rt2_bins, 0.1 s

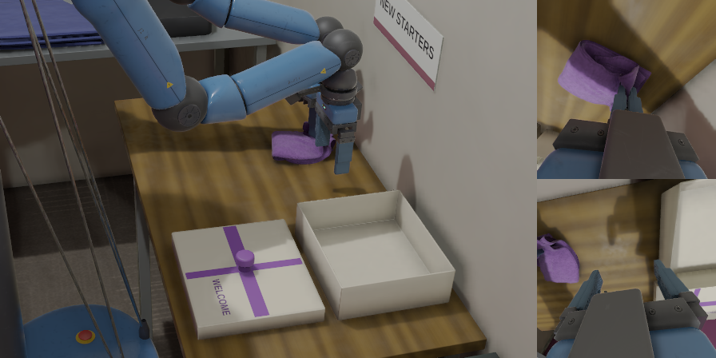R 553 -168 915, 0 0 -100, -4 -100 0, 94. L 616 41 836, -5 -9 -99, 96 26 -7, 7. Base. Camera -110 -1507 1842, 31 77 -56, 94 -34 4

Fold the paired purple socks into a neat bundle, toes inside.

0 128 128 128 128 128 128 0 128 128 128 128 127 128 179 128 128 128
